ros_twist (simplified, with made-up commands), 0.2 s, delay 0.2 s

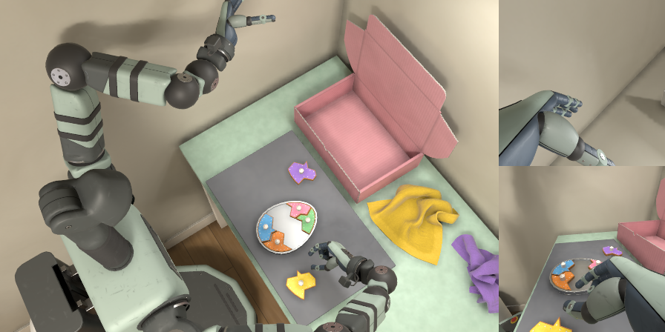R 441 -154 103, -72 33 -62, 42 91 0, 13, tips 12 21 104, 13 57 106, 5 37 62, -8 34 55. L 566 245 646, 97 -19 15, -18 -98 -6, 81, tips 13 10 103, 18 -89 104, 3 -89 105, -11 -90 102. Camera 205 -410 1473, 16 39 -91, 85 -52 -8

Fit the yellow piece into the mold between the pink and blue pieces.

right_twist: {linear: {x: -0.007, y: -0.033, z: -0.045}, angular: {x: 0.01, y: -0.04, z: 0.22}}
right_gripper: {position: 0.013}
right_thumb: {thumb_x: 0.000, thumb_y: 0.000, thumb_z: 0.000}
right_index: {index_x: 0.000, index_y: 0.000, index_z: 0.000}
right_middle: {middle_x: 0.000, middle_y: 0.000, middle_z: 0.000}
right_ring: {ring_x: 0.000, ring_y: 0.000, ring_z: 0.000}
left_twist: {linear: {x: 0.000, y: 0.000, z: 0.000}, angular: {x: 0.00, y: 0.00, z: 0.00}}
left_gripper: {position: 0.081}
left_thumb: {thumb_x: 0.000, thumb_y: 0.000, thumb_z: 0.000}
left_index: {index_x: 0.000, index_y: 0.000, index_z: 0.000}
left_middle: {middle_x: 0.000, middle_y: 0.000, middle_z: 0.000}
left_ring: {ring_x: 0.000, ring_y: 0.000, ring_z: 0.000}
